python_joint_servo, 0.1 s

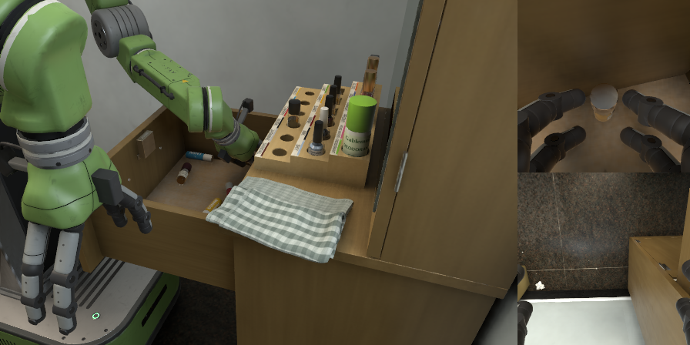R joints 24 -16 70 58 122 146 8, 455 -362 211, 0 0 -100, 0 100 0, 126, tips 19 -74 146, 18 74 147, -18 74 146, -18 -74 147. L joints -31 5 20 59 2 -118 -124, 477 137 47, 16 62 -77, 97 -25 0, 30, tips 19 23 146, 18 -23 147, -18 -23 147, -18 23 147. Torso joints 615. Base. Camera 725 -613 564, -24 78 -57, 95 30 1
right.servo_j([0.415, -0.281, 1.219, 1.012, 2.126, 2.544, 0.140])
right.gripper.move(0.126)
right.move_thumb(0.019, -0.074, 0.146)
right.move_index(0.018, 0.074, 0.147)
right.move_middle(-0.018, 0.074, 0.146)
right.move_ring(-0.018, -0.074, 0.147)
left.servo_j([-0.545, 0.080, 0.346, 1.036, 0.029, -2.052, -2.160])
left.gripper.move(0.030)
left.move_thumb(0.019, 0.023, 0.146)
left.move_index(0.018, -0.023, 0.147)
left.move_middle(-0.018, -0.023, 0.147)
left.move_ring(-0.018, 0.023, 0.147)
torso.move(0.615)
base.move(0.000, 0.000, 0.000)

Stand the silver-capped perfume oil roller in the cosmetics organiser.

right.move_thumb(0.018, -0.074, 0.146)
right.move_index(0.018, 0.074, 0.146)
right.move_ring(-0.018, -0.074, 0.146)
left.servo_j([-0.546, 0.078, 0.348, 1.039, 0.029, -2.053, -2.159])
left.gripper.move(0.027)
left.move_thumb(0.019, 0.021, 0.146)
left.move_index(0.018, -0.020, 0.147)
left.move_middle(-0.018, -0.020, 0.147)
left.move_ring(-0.018, 0.020, 0.147)
